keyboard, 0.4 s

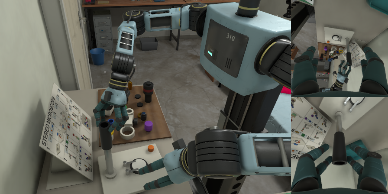R -125 530 561, -23 87 -44, 87 -1 -49, 48, tips 18 -32 131, 19 32 131, -19 25 131, -19 -25 131. L 64 464 337, -25 84 49, -89 0 -46, 112, tips 19 66 131, 19 -66 131, -19 -66 131, -19 66 131. Base. Camera 811, 1 59 81, 100 -1 0

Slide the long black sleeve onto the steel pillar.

R> f65
